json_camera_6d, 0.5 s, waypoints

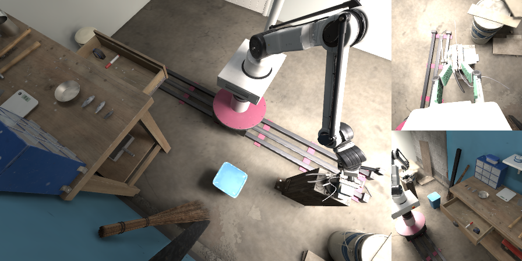R 780 224 902, 59 47 66, -32 88 -35, 26. Base. Camera 1689, -5 -38 -92
{"arm": {"position": [0.780, 0.224, 0.902], "rotation": [0.744, 0.005, -0.668, -0.318, 0.882, -0.347], "gripper": 0.026}, "base": [0.000, 0.000, 0.000]}

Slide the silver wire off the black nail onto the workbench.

{"arm": {"position": [0.799, 0.245, 0.943], "rotation": [0.745, 0.005, -0.667, -0.317, 0.882, -0.348], "gripper": 0.025}, "base": [0.000, 0.000, 0.000]}
